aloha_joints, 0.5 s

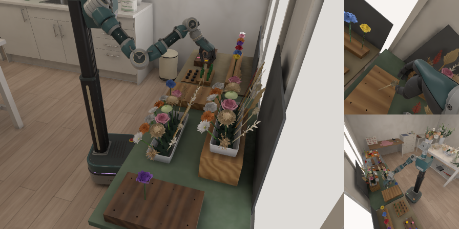R joints 43 24 -27 93 18 -91 39, 647 -172 278, -1 3 -100, 97 -25 -1, 22, tips 15 29 124, 24 66 125, 7 65 125, -10 40 66, -21 39 60. Torso joints 887. Base. Camera 480 -1551 893, -1 81 -59, 100 3 3
[0.748, 0.421, -0.476, 1.618, 0.318, -1.592, 0.672, 0.23, 0.015, 0.029, 0.124, 0.024, 0.066, 0.125, 0.007, 0.065, 0.125, -0.010, 0.040, 0.066, -0.021, 0.039, 0.060, 0.887, 0.000, 0.000, 0.000]

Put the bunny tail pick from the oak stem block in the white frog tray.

[0.715, 0.418, -0.483, 1.597, 0.301, -1.542, 0.677, 0.37, 0.015, 0.022, 0.124, 0.024, 0.073, 0.125, 0.007, 0.072, 0.125, -0.010, 0.040, 0.066, -0.021, 0.039, 0.059, 0.887, 0.000, 0.000, 0.000]
